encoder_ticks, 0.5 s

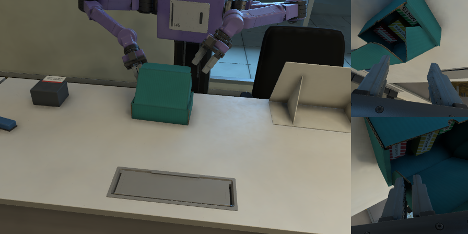R joints 101 61 66 122 -121 -35 83, 545 -116 866, 61 49 -62, -33 87 36, 14. L joints 119 58 67 115 -60 -57 26, 529 129 956, 36 -49 -80, 69 71 -13, 60. Torso joints 651. Base. Camera 1714 274 1483, -82 -16 -55, -22 97 4
3195,2739,2795,3438,674,1653,2989,14,3400,2712,2809,3353,1365,1404,2345,60,651,0,0,2048

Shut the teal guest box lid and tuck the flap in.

3195,2740,2795,3437,674,1657,2987,13,3405,2527,2852,3184,1556,1215,2189,58,651,0,0,2048
